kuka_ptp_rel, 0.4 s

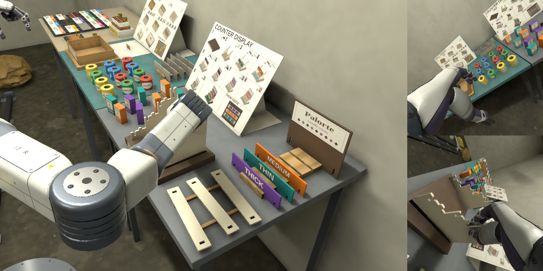R joints 42 87 -46 103 124 -42 -87, 531 -390 136, 54 1 -84, 23 96 15, 0, tips 15 40 125, 24 55 125, 6 55 125, -10 43 55, -22 42 50. L joints 96 92 -74 114 97 -62 2, 482 395 273, 16 -7 -98, -91 37 -18, 76, tips 15 -1 125, 24 -92 125, 6 -92 125, -10 -40 66, -21 -39 59. Torso joints 651. Base. Camera -48 -876 664, 65 48 -59, 60 -80 0

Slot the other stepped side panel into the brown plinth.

R: PTP_REL {A1 -0.77, A2 -0.02, A3 -0.35, A4 -0.17, A5 0.52, A6 0.79, A7 -1.12}
R: GRIP(0.0)
L: GRIP(75.9)
